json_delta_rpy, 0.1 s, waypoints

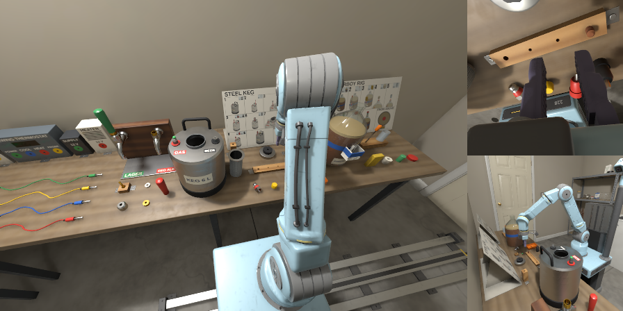R 520 -139 129, 0 0 -100, -18 -98 0, 25. Camera 18 169 633, 67 -13 -73, -19 -98 0

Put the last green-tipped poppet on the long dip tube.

{"arm": {"position": {"x": 0.7, "y": -23.1, "z": -22.6}, "rotation": {"roll": -0.4, "pitch": -0.3, "yaw": -1.9}}}
